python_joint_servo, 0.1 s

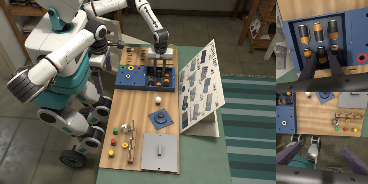R joints -28 134 66 115 -44 96 -118, 316 -197 283, 0 0 -100, 0 -100 0, 128. L joints 104 23 -110 82 105 -78 -29, 522 118 48, 1 0 -100, -100 -10 -1, 35. Torso joints 256. Base. Camera 604 -866 1049, -13 63 -77, 98 19 -2
right.servo_j([-0.490, 2.331, 1.157, 2.007, -0.764, 1.671, -2.059])
right.gripper.move(0.128)
left.servo_j([1.815, 0.408, -1.919, 1.432, 1.825, -1.359, -0.514])
left.gripper.move(0.035)
torso.move(0.256)
base.move(0.000, 0.000, 0.000)

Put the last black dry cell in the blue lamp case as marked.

right.servo_j([-0.490, 2.330, 1.158, 2.008, -0.764, 1.671, -2.058])
left.servo_j([1.847, 0.414, -1.896, 1.435, 1.846, -1.401, -0.508])
left.gripper.move(0.040)
